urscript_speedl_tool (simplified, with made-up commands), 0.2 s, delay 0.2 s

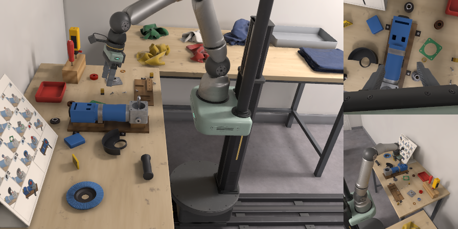R -196 655 1204, -21 97 -14, -37 6 93, 67. Camera 847, 5 55 83, 100 -8 0

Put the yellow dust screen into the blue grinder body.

speedl(in_tool([0.100, -0.174, 0.127, 0.03, 0.20, -0.21]), a=5)
rq_move(99)
